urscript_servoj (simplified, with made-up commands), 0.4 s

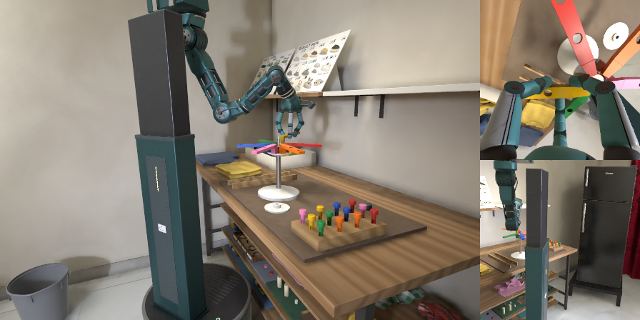R joints 81 20 110 29 -100 146, 196 -400 254, 0 3 -100, -83 56 2, 34, tips 0 -24 152, 22 13 152, -23 13 153. Torso joints 803. Base. Camera -855 -872 401, 80 55 -21, 56 -83 -3
servoj([1.4148, 0.3424, 1.9124, 0.4999, -1.7425, 2.5514])
rq_move(196)
set_thumb([0.000, -0.024, 0.152])
set_index([0.022, 0.013, 0.152])
set_middle([-0.023, 0.013, 0.153])
set_torso([0.803])
set_base([0.000, 0.000, 0.0000])

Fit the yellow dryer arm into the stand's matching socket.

servoj([1.4114, 0.3311, 1.9287, 0.4915, -1.7358, 2.5556])
rq_move(199)
set_thumb([0.000, -0.023, 0.152])
set_index([0.021, 0.013, 0.152])
set_middle([-0.022, 0.012, 0.152])
set_base([0.000, 0.000, 0.0001])
